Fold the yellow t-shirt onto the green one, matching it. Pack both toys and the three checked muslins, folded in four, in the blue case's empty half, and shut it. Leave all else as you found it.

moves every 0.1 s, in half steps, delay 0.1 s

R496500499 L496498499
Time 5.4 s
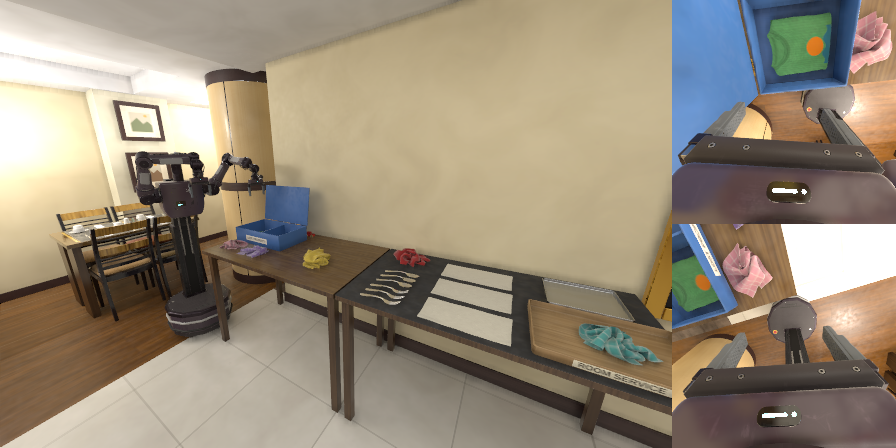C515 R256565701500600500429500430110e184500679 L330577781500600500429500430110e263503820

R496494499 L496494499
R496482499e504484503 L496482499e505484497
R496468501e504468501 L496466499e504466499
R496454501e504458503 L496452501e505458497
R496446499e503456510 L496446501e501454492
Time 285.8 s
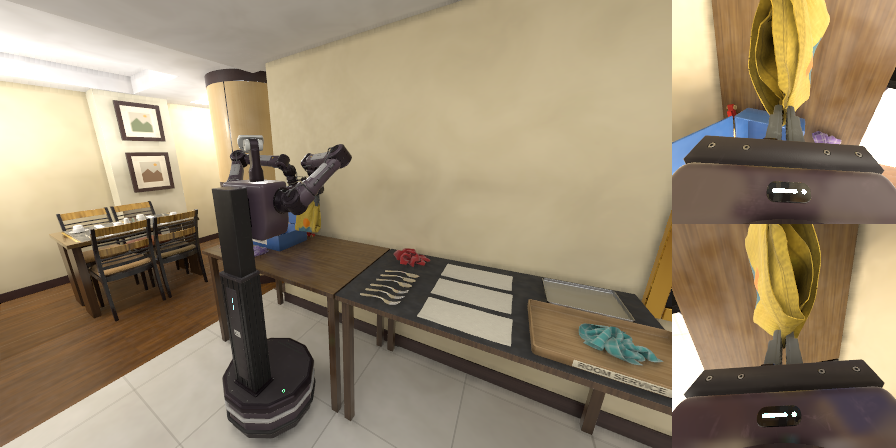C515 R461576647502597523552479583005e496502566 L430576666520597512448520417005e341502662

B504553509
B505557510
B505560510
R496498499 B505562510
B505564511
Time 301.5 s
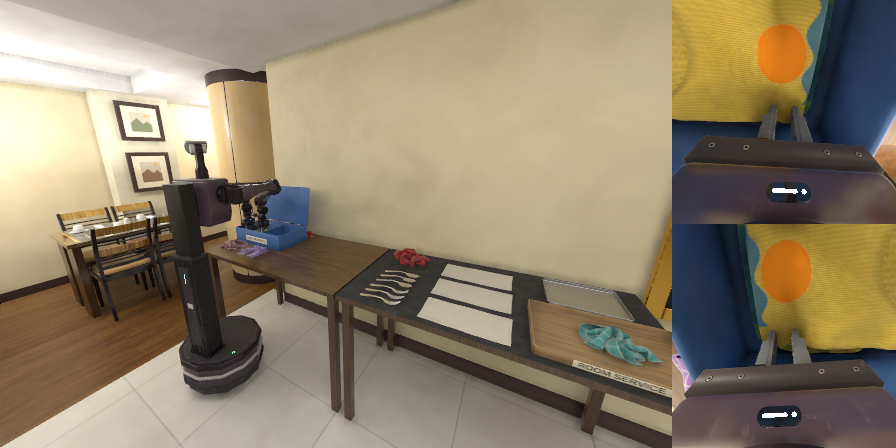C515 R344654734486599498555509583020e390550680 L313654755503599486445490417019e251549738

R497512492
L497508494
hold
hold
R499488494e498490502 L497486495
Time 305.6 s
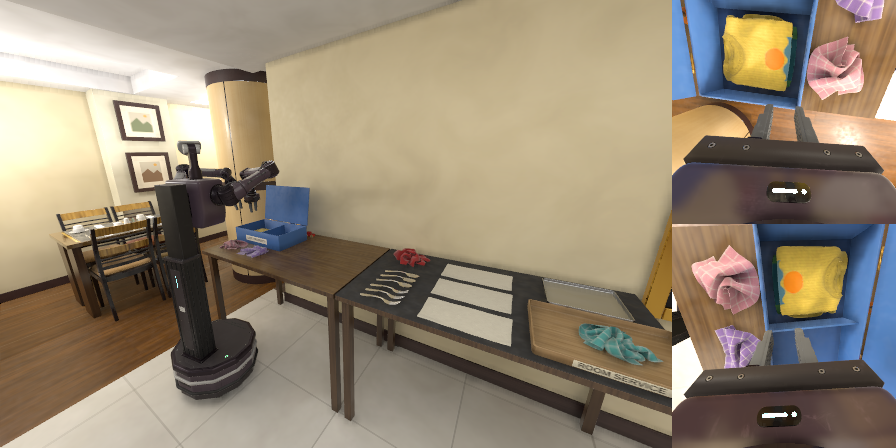C515 R334599717496598519554486583031e387518650 L298599740519598504446514417030e213522715

R498500500 B453517506
B461514505
B474509503
B488504501
hold
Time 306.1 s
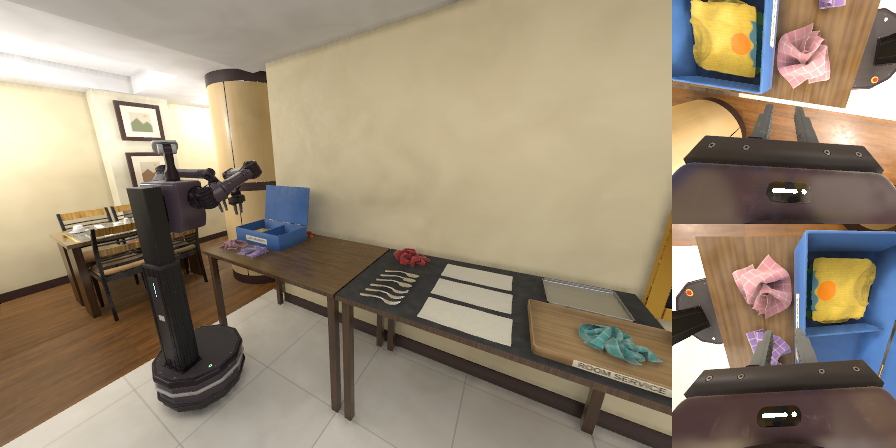C515 R318599703496598519553486584031e373519638 L282599726519598504447514416030e200522700

hold
hold
hold
hold
hold
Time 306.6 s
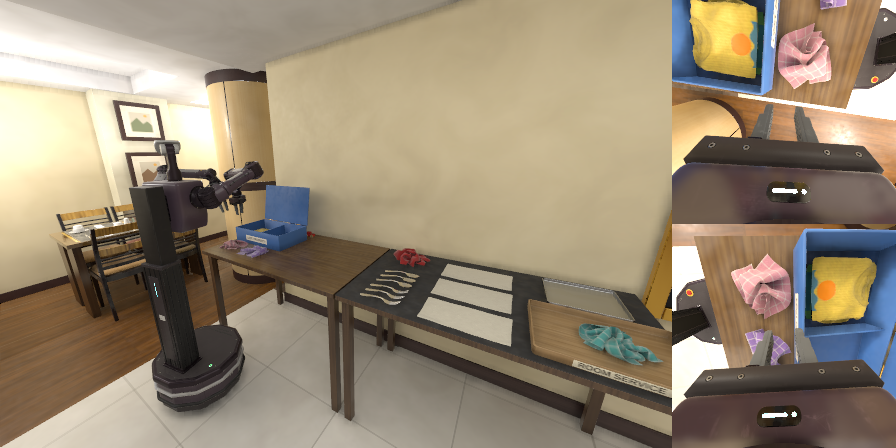C515 R319599704496598519553486584031e373519638 L283599726519598504447514416030e199522700

hold
hold
hold
R503512492499514504500 L503518496498490500500
R504524486497528508500 L503536494498478500500
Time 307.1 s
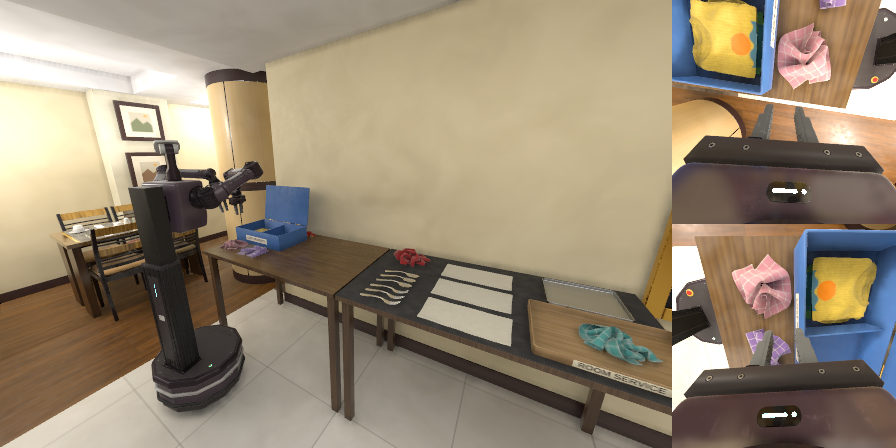C515 R319600704495598519556487582031e373520638 L283601727519598504450513414030e199523700

R506530485497532510500 L503544494496474499500
R506530487497532510500 L505542497496474499500
R506530487497532508500 L504542499498474500500
R506530487497530508500 L505542497498476500500
R504530484497530510500 L503542496496476499500
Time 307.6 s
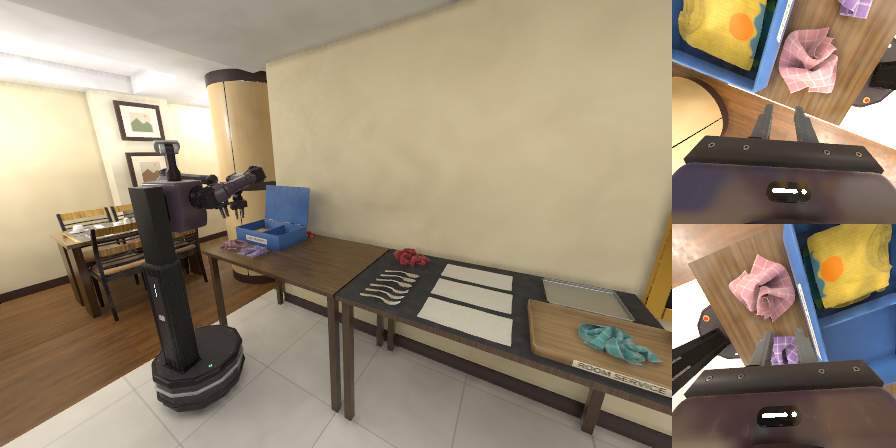C515 R320609700493598517579495561031e378527638 L284613726518598506473511404030e201529703

R504528486497532510500 L505542497496474499500
R506530487495532509500e508520497 L505544497496476499500e517518510
R506530487495532507500 L503544496496476499500
R506528487497530508500 L503542496498474500500
R504528486497530510500 L503542496498474500500
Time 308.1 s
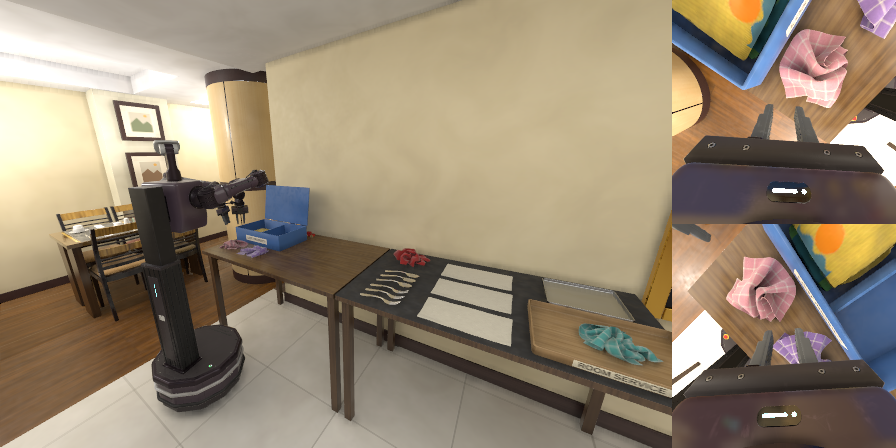C515 R322617697489598516594504534031e382533636 L285626726517598506497507400030e204535706

R504530486497532510500 L505542497496476499500
R504530488497532508500 L505542497496476499500
R506530487497532508500 L503542496496474499500
R506530487497532510500 L502542498496474499500
R504530486497530510500 L505542497498476500500
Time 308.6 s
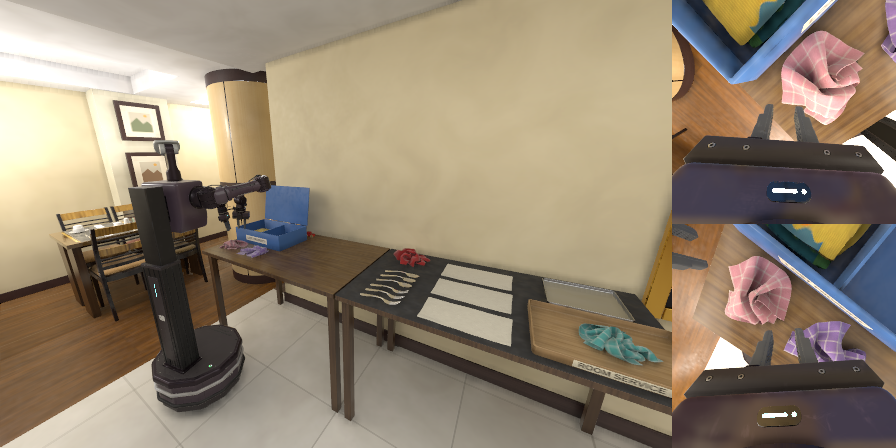C515 R323626694486598517599514503031e385540634 L286638726516599506522503402030e207543708

R506528489497530510500e509518491 L505542497498476500500e522522505
R506528487497532508500 L503542496496476499500e522520505
R504526488497530508500 L503538496496476499500
R501518492497518506500 L500524498
L500506498500496500500
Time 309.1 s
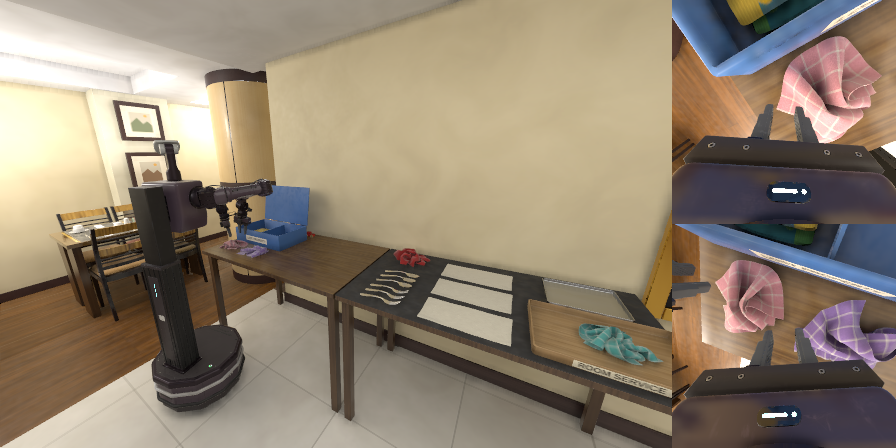C515 R325634692483597518595521477031e388545631 L287649725514599506541500409030e211548709

hold
L498498498
hold
hold
R498498498 L498498500
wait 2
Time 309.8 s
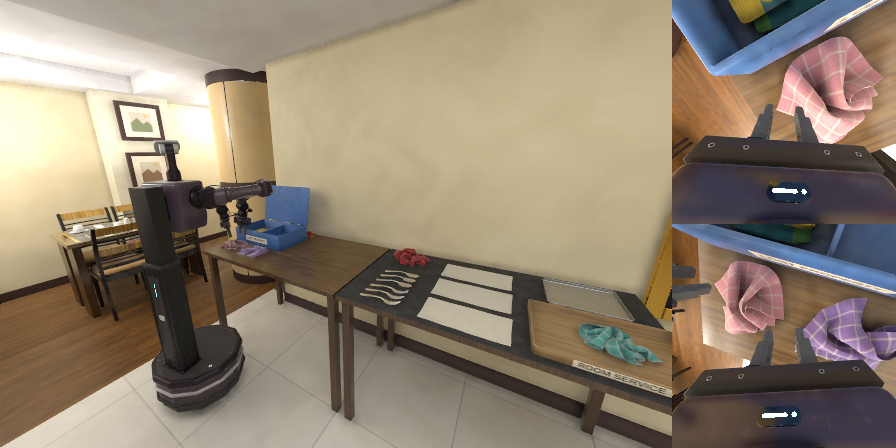C515 R324634692483597518595521477031e388545631 L287649726514599506541500409030e211548709

L498498498
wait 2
L499522496
L497544494
L497552494
L499548496
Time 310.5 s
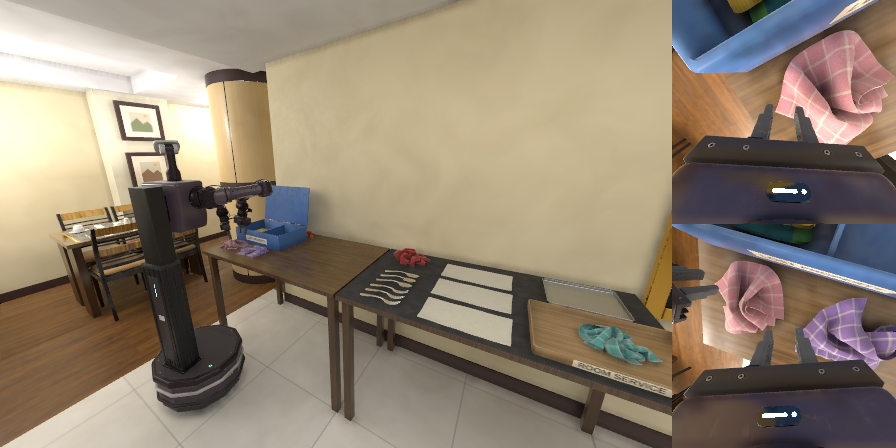C515 R324634692483597518595521477031e388545631 L286657725514599506541500409030e212552709

L497534495
L499518496
L500512498
L500512498
hold
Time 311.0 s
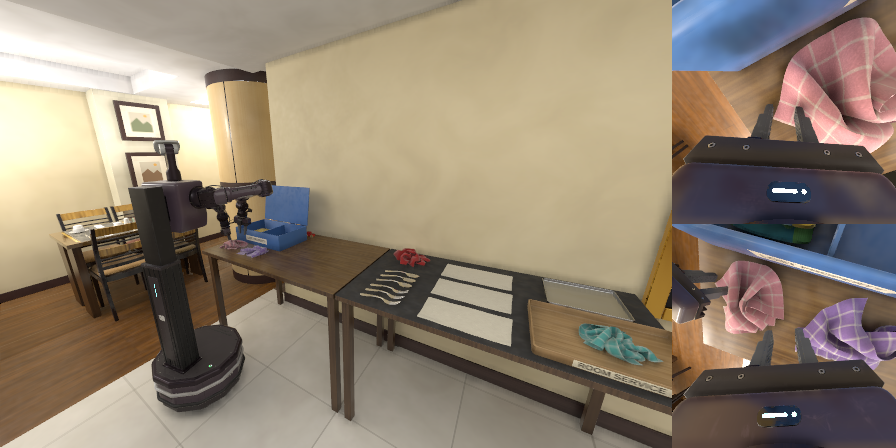C515 R324633692483597518595521477031e388545631 L286663725514599506541500409030e213556709

L498504498
hold
hold
L498504498500500500490
L498504498500500500490
L498504498502500500490
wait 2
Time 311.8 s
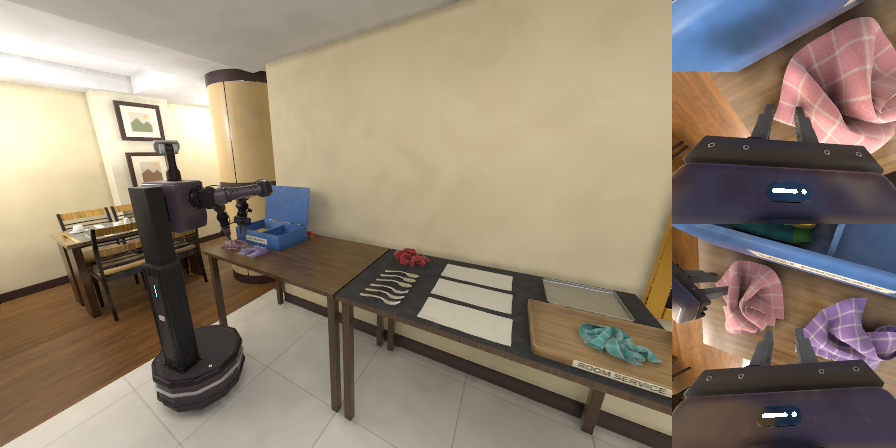C515 R324634692483597518595521477031e388545631 L286663725514599507541500409030e213556709

hold
hold
L498504500500500500492
hold
L496504499
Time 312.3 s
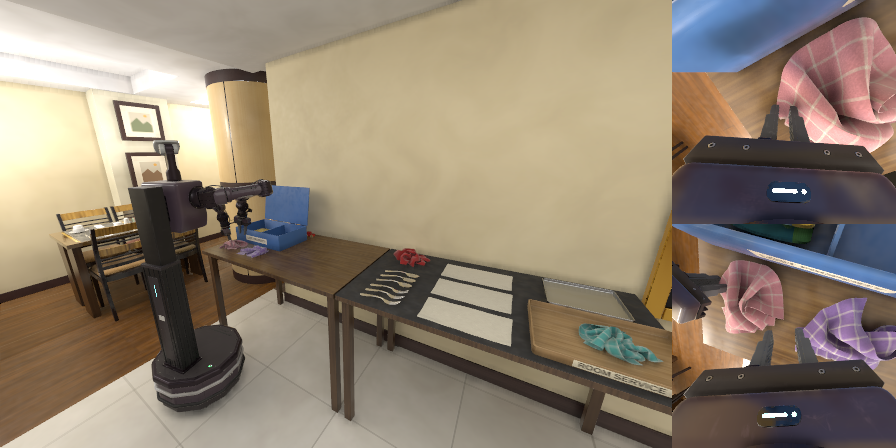C515 R324634692483597518595521477031e388545631 L287663724515599506541500409014e213556709

hold
hold
L496504499500498500493
L496504499500498500493
hold
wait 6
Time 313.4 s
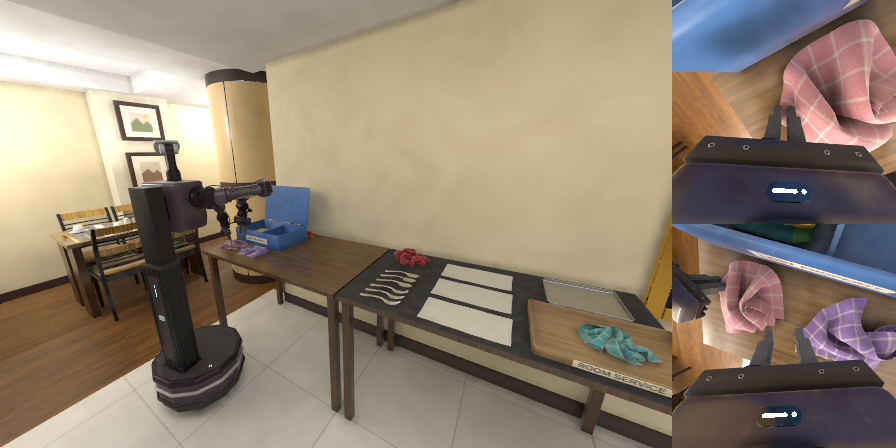C515 R324634692483597518595521477031e388545631 L287663725515599506542500409008e213556709

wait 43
R491522507 L496500497
R482548514500500500496 L496494497
R480556515 L496490499
R482552516 L498488498e504490501
R484546512 L501484496491504493495e496490501
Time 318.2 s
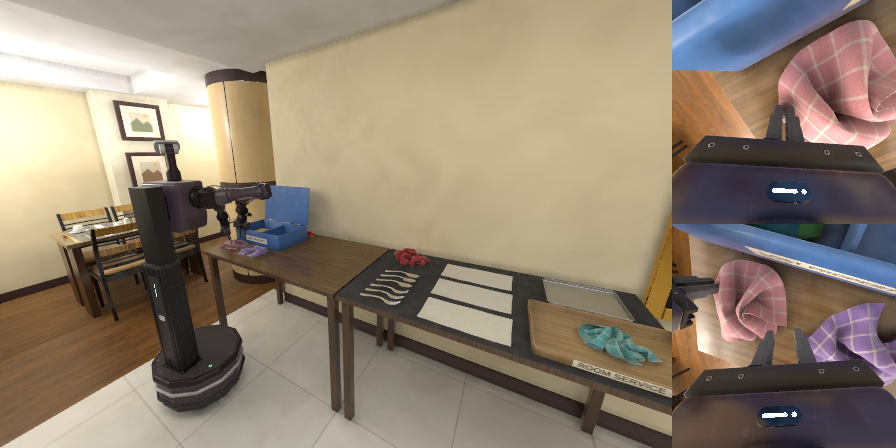C515 R321645696483597518595521477027e384551637 L286661725515599506542500409004e212555709

R485540506 L503484496482508487500
R485538506e483522518 L498484498478508485500
R487534508e483512518 L500482498480508483500
R490522503e488508513 L500490498487504490500
Re495504505
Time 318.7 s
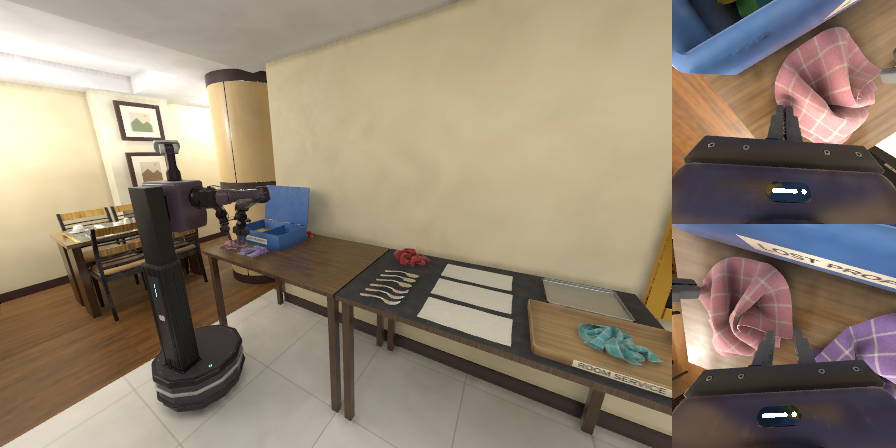C515 R317655698483597518595521477027e380556641 L286657724526596488534480408002e207554708

hold
hold
hold
hold
R500508498
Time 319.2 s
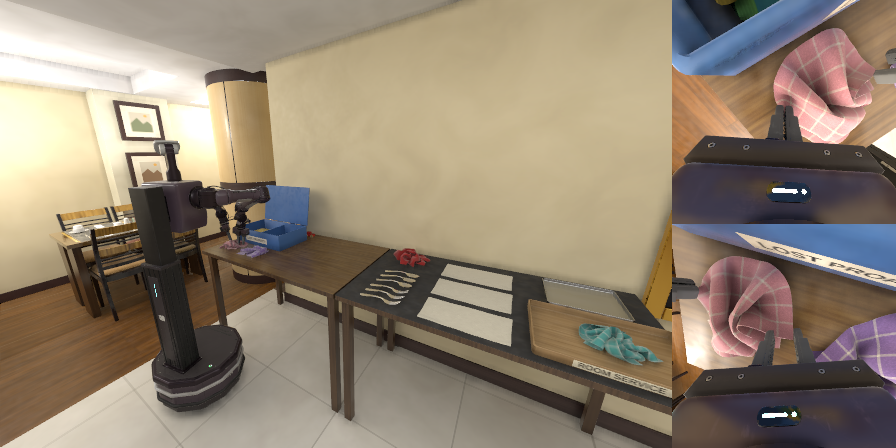C515 R317655698483597518595521477027e380556641 L287657724526596488535479408002e207554708

R500516498
R500520498
R501520496
R501520494
R501516496
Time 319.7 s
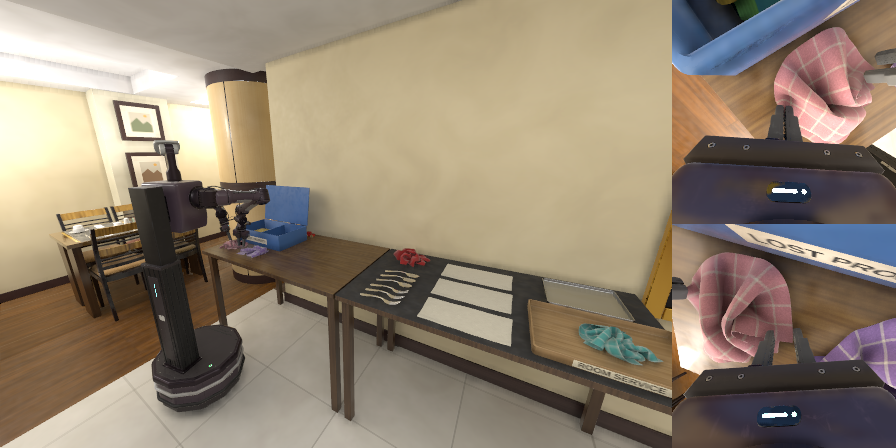C515 R317660698483597518595521477027e380559642 L287657724526596488535479408002e207554708

R500510498
hold
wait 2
R500500498500500500490
R500502498500500500490
R500502498500500500490
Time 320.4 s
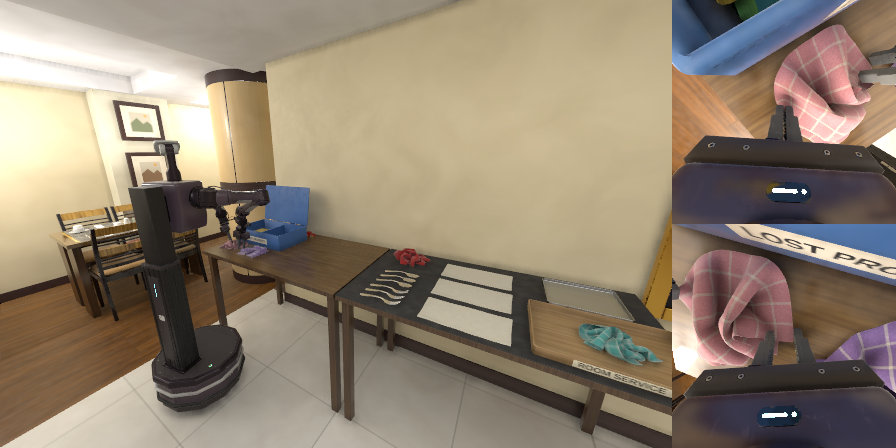C515 R317662698483597518595521477027e379561642 L287657724526596488535479408002e207554708

hold
hold
R500498498502500500497
hold
hold
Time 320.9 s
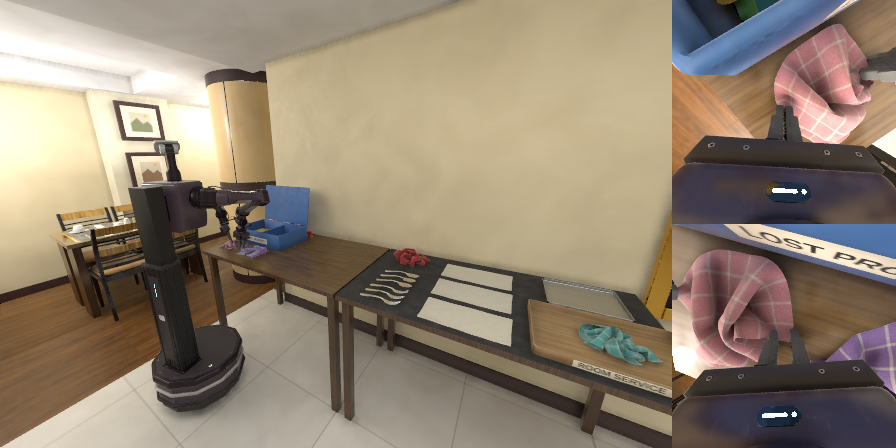C515 R317662698483597518595521477017e380561641 L287657724526596488535479408002e207554708

hold
R498500498500500500492
R500502498500500500493
hold
R500500498500500500495
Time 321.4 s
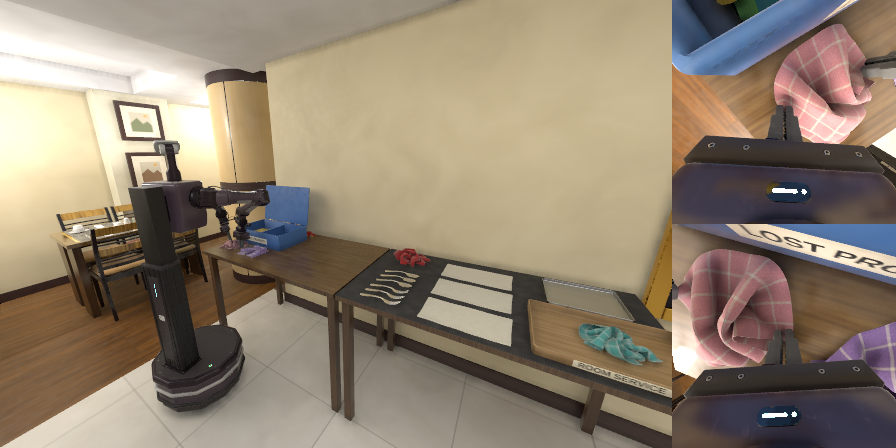C515 R317662698483597518595521477004e379561641 L287657724526596488535479408002e207554708

hold
hold
R500498498499500494510
R500496498496500487519
R498494500494500485500
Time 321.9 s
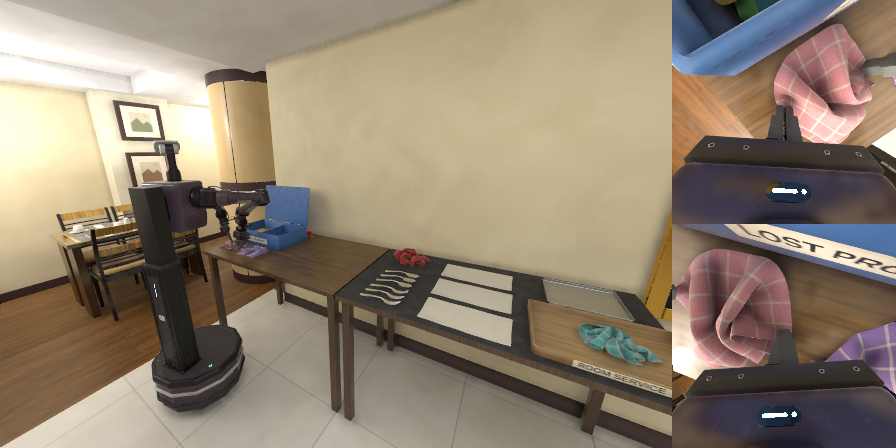C515 R317662697486598517596518477000e377560644 L287657724526596488535479408002e207554708

R498492500496500485528
R500494498496500485500
R502494498496500485500
hold
hold
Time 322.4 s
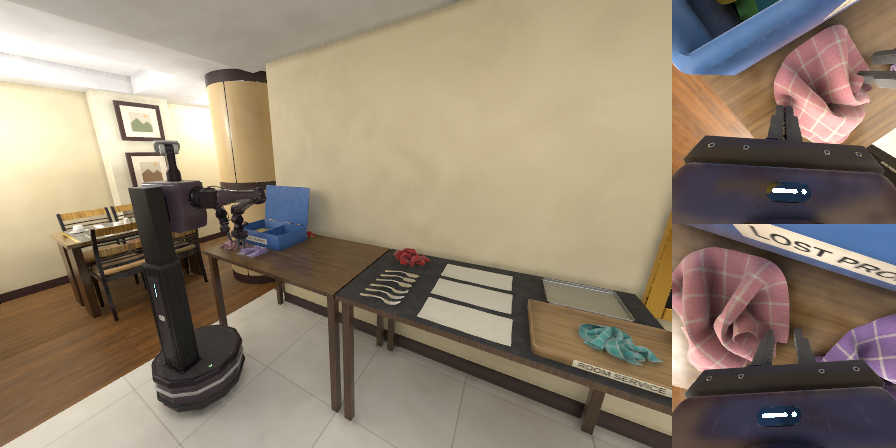C515 R317661698499599513597504476028e371559650 L287657724526596488535479408002e207554708

R501498496
hold
hold
R500502498
R500506498
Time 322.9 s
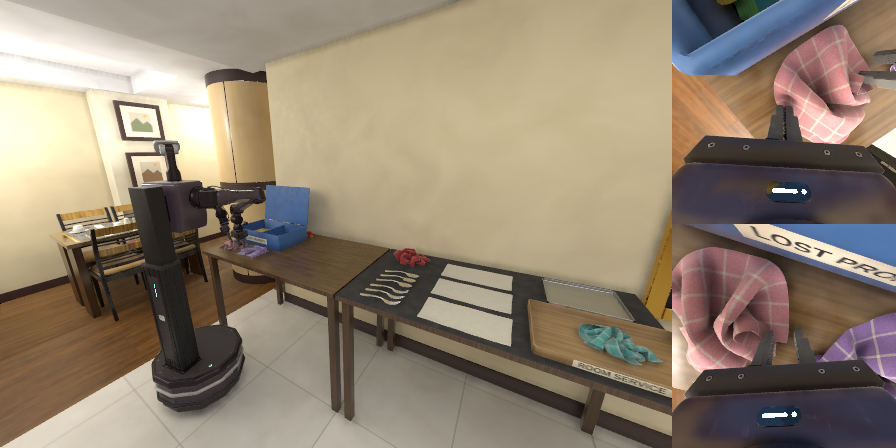C515 R317661698499599513597504476028e371559650 L287657724526596488535479408002e207554708

R500510498
R500508498
R500504498
hold
hold
